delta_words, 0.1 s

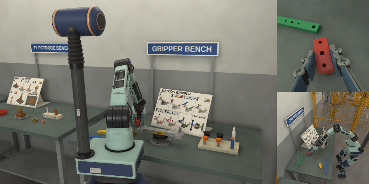R -25 689 1792, -7 70 71, 100 1 9, 31. Base. Camera 1581, -1 25 97, 100 3 0

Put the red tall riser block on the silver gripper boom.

R left 3 up 30 near 4 cw 2 close 11
